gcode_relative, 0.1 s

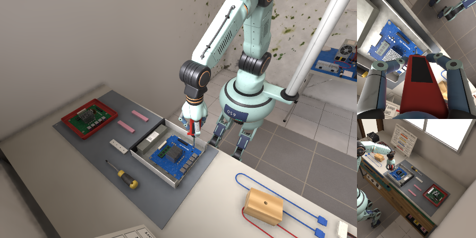R 445 -36 155, -1 3 -100, -25 97 3, 42, tips 0 -26 146, 30 14 147, -21 17 146. Base. Camera 848 213 703, -54 -44 -72, -61 79 -3

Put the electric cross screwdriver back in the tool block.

G91 G1 X-0.2 Y0.0 Z-0.8 A0.0 B0.1 C-2.2 S26.7
M100 (middle) -0.3 -1.3 0.0
